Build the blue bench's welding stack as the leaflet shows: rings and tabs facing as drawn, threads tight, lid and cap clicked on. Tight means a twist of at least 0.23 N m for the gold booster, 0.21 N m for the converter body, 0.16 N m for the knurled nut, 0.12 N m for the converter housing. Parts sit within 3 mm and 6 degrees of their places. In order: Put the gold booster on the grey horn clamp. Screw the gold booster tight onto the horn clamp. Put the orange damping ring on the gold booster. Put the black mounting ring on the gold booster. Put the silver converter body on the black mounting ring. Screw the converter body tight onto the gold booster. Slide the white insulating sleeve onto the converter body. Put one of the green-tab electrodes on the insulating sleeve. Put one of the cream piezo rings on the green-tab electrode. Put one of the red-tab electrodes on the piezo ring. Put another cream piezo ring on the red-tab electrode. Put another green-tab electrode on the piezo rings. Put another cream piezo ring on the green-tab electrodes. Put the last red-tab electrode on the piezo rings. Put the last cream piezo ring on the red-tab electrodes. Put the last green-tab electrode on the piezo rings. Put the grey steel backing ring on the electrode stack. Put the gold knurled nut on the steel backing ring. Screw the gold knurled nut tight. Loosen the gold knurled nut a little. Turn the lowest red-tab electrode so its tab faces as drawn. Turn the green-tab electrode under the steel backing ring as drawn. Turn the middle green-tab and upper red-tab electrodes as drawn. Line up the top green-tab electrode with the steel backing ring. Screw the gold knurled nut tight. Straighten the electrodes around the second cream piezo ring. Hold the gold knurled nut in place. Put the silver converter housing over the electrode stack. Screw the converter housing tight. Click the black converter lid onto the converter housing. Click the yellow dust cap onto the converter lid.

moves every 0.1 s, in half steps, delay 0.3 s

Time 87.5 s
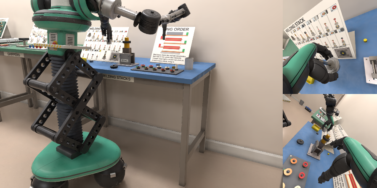C517 R528513626467591526428458555096t515488623i521606624m504606625r487607622l472604602e512496541 L447520682501600500514500401046t516487624i524425626m506425625r490457556l478458551e379461695

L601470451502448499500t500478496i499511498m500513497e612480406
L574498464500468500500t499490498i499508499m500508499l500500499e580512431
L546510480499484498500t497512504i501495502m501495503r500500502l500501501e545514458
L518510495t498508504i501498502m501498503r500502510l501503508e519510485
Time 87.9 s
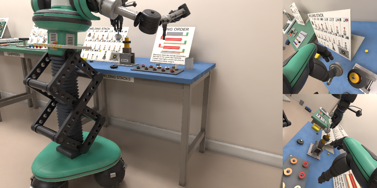C517 R528513626467591526428458555096t515488623i521606624m504606625r487607622l472604602e512495541 L465507674501600500556500417019t518468622i523435624m506434623r490457556l478458551e401448681

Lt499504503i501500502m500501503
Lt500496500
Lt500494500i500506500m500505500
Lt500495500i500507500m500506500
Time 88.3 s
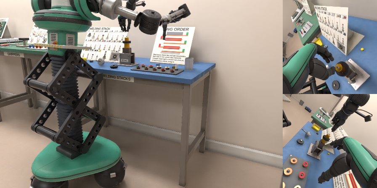C517 R528513626467591526428458555096t515488623i521606624m504606625r487607622l472604602e512496541 L476508669500600500568500427020t515471624i523436625m507435625r490459562l479461556e413451671

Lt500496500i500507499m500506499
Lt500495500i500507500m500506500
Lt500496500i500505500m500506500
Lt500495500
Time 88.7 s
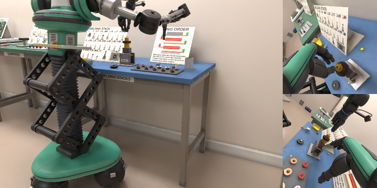C517 R528513626467591526428458555096t515488623i521606624m504606625r487607622l472604602e512496541 L476508669501600500568499427006t515464624i524444626m506442626r490459566l479461559e413451671

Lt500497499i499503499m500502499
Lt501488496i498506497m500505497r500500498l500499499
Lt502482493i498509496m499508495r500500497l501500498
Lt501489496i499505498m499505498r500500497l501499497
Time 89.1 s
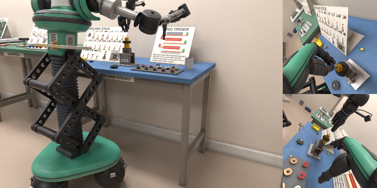C517 R528513626467591526428458555096t515488623i521606624m504606625r487607622l472604602e512496541 L476508669501600500568499427000t515460625i524449626m506449626r490459566l479461559e413451671

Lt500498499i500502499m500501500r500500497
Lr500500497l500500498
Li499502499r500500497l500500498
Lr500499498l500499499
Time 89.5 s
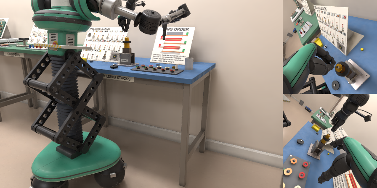C517 R528513626467591526428458555096t515488623i521606624m504606625r487607622l472604602e512496541 L476508669501600500568499427000t515457624i524450625m506450625r490459563l479461557e413451671

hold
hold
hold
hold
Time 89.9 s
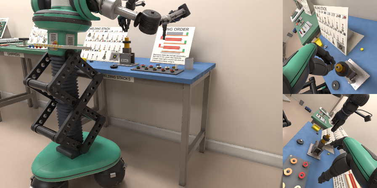C517 R528513626467591526428458555096t515488623i521606624m504606625r487607622l472604602e512496541 L476508669501600500568499427000t515458624i524450625m506450625r490459560l479460554e413451671

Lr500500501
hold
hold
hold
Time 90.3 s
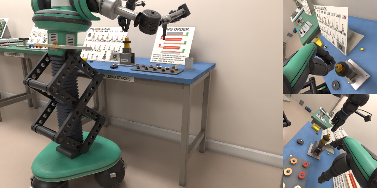C517 R528513626467591526428458555096t515488623i521606624m504606625r487607622l472604602e512496541 L476508669501600500568499427000t515458624i524450625m506450625r490459560l479460555e413451671

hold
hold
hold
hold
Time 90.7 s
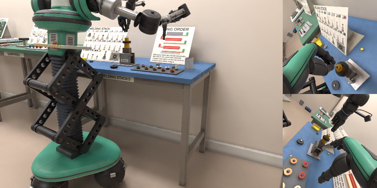C517 R528513626467591526428458555096t515488623i521606624m504606625r487607622l472604602e512496541 L476508669501600500568499427000t515458624i524450625m506450625r490459561l479459555e413451671

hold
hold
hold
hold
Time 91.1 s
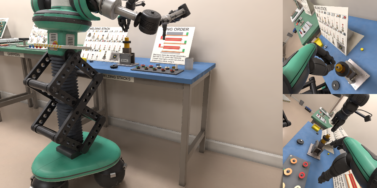C517 R528513626467591526428458555096t515488623i521606624m504606625r487607622l472604602e512496541 L476508669501600500568499427000t515458624i524450625m506450625r490459561l479459555e413451671

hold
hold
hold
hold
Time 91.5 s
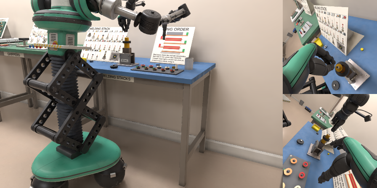C517 R528513626467591526428458555096t515488623i521606624m504606625r487607622l472604602e512496541 L476508669501600500568499427000t515458624i524450625m506450625r490459561l479459555e413451671

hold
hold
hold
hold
